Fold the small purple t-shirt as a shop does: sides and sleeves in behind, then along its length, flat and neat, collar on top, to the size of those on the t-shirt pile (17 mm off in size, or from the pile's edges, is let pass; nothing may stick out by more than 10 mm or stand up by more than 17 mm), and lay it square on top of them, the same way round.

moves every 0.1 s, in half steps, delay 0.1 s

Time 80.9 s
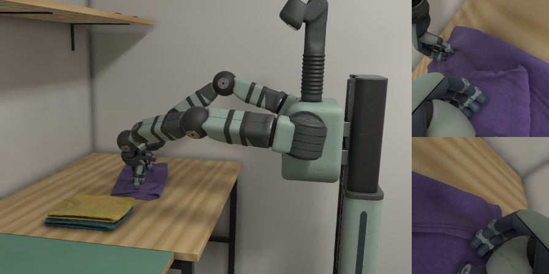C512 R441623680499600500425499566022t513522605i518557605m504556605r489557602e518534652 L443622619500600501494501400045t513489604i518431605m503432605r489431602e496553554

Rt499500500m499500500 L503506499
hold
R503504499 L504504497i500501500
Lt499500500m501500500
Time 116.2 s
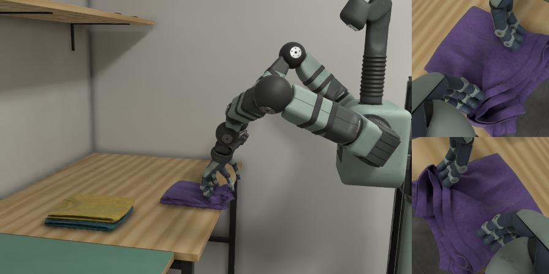C512 R520612606534593483406533493060t512503604i518576605m503576605r490576602e574507635 L514612578537593503584467457060t512497604i518424605m503424605r489424602e541528509

hold
L504498500
hold
hold
hold
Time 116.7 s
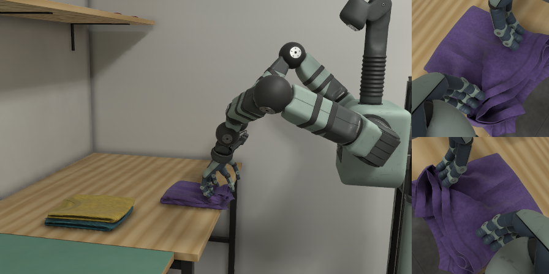C512 R520612606534593483406533493060t512503604i518576605m503576605r490576602e574507635 L514612578538593503584467457060t512497604i518424605m503424605r489424602e541528509

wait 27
R507504499 L505502498
R513508500 L512506495
R516508499 L516510494
R518508500 L516510494
R516508499 L516508494
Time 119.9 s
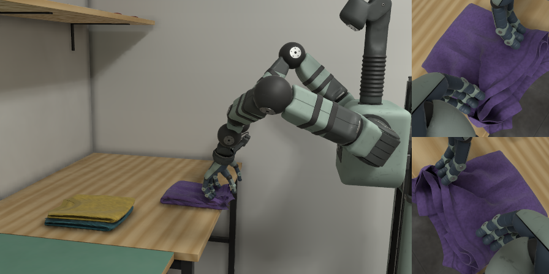C512 R523613606534593483406533493060t512503604i518576605m503576605r490576602e575507635 L517614577537593503584467457060t512497604i518424605m503424605r489424602e541528507

R516508499 L516508494
R519508498 L516508494
R519506498 L517506493
R519506498 L517506493
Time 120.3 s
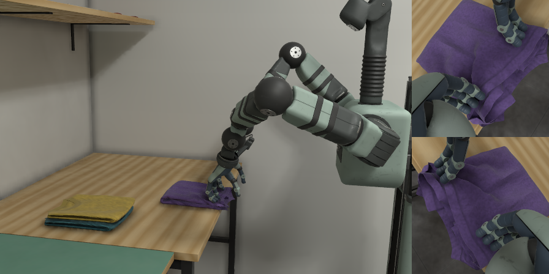C512 R526615606534593483406533493060t512503604i518576605m503576605r490576602e575507635 L519615576537593503584467457060t512497604i518424605m503424605r489424602e541529506

R517506497 L518504495
R517504497 L519504498
R519502498 L519504498
R520502496 L520502496
